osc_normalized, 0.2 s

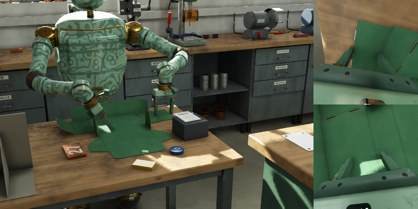R 575 -39 18, 0 54 -84, 100 -1 0, 80. L 523 252 14, 0 -4 -100, 1 -100 4, 69. Base. Camera 2154 -378 644, -89 32 -32, 35 94 -2

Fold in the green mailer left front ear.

[0.000, 0.000, 0.000, 0.000, 0.000, 0.000, -0.45, 0.001, -0.026, -0.009, 0.000, 0.000, 0.000, -0.26, 0.000, 0.000, 0.000]
